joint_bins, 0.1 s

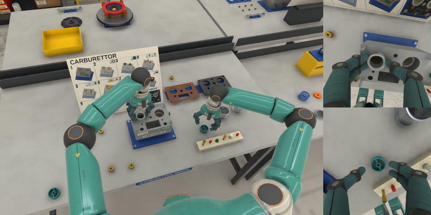R joints 93 78 -70 106 -88 83 -5, 495 -278 50, 0 0 -100, -58 -82 0, 53, tips 0 -36 146, 12 34 146, -12 35 147. L joints 113 32 -70 65 -89 97 -26, 579 19 120, -1 2 -100, 11 -99 -2, 35, tips 0 26 145, 12 -26 147, -12 -26 147. Torso joints 415. Base. Camera 24 136 932, 56 -22 -80, -29 -96 6

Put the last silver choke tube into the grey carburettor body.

128 128 128 128 128 128 128 109 128 128 128 128 128 128 128 128 128 128 128 128 128 128 128 128 41 128 128 128 128 128 128 128 128 128 128 128 128 128
